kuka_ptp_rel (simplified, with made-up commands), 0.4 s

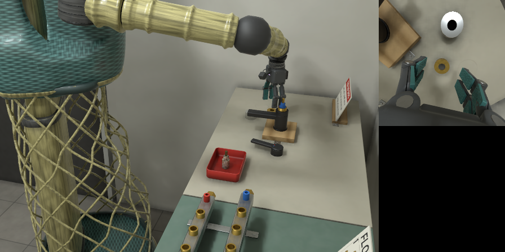R joints 82 21 73 84 84 70 -124, 787 13 63, 0 0 -100, -14 99 0, 76. Torso joints 845. Base. Camera 202 -1614 842, 12 87 -47, 99 -14 0

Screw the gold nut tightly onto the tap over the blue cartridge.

PTP_REL {A1 -1.98, A2 -0.99, A3 -1.17, A4 -2.28, A5 -1.02, A6 -2.12, A7 -0.58}
GRIP(65.6)
